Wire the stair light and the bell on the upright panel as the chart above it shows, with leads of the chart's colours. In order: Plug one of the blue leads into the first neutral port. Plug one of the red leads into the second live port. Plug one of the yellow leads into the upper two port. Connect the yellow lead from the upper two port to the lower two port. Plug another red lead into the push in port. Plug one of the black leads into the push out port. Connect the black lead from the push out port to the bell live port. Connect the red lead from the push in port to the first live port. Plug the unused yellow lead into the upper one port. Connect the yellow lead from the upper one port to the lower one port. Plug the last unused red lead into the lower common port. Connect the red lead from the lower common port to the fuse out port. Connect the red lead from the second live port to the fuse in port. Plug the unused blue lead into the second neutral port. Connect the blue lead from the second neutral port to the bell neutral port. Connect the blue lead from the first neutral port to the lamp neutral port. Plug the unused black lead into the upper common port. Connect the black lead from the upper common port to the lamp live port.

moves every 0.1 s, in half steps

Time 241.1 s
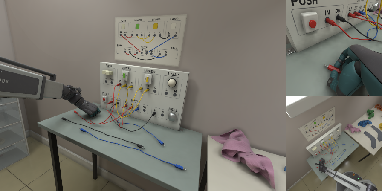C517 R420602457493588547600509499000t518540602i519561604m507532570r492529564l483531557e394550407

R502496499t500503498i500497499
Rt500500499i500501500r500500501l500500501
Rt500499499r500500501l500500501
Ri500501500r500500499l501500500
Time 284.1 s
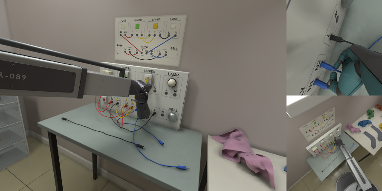C517 R500585439464557574564573475000t517534604i519562604m507534580r491530573l482531565e481534389

R500496485t500493502m499503507r500501503
R505494480t500498500i499502501m500501505r500501503
R511496474m500501503r500501503l500501502
R514496469t500499499l500501502
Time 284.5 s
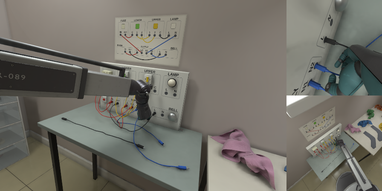C517 R501584434464557574564573475006t517530605i518566605m506536586r491531577l482532570e481533385

R513488465
R515482458500502500500
R520480446496508499500
R524482437491514496500i500501500
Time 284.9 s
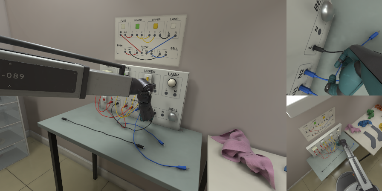C517 R505580424467559574563572471007t517529604i518566605m506536586r491531578l481532570e483530378

R527486434486522494500
R527490434483528492500
R526496432481530491500
R524500433481530491500
